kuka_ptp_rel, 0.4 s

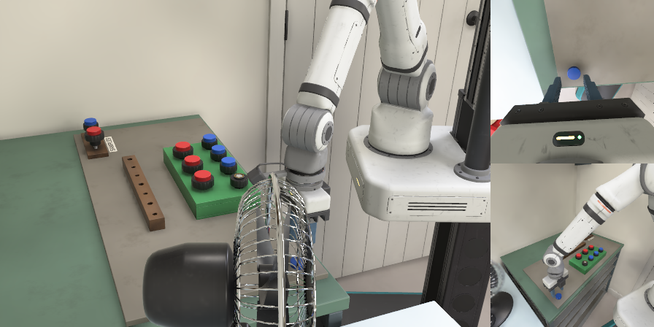R joints -57 31 111 0 37 35, 330 417 66, 0 1 -100, 37 -93 -1, 43. Torso joints 463. Camera 423 1285 658, 1 -89 -45, -100 -1 1

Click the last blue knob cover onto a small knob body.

PTP_REL {A1 0.20, A2 0.73, A3 0.58, A4 0.03, A5 -1.30, A6 -0.22}
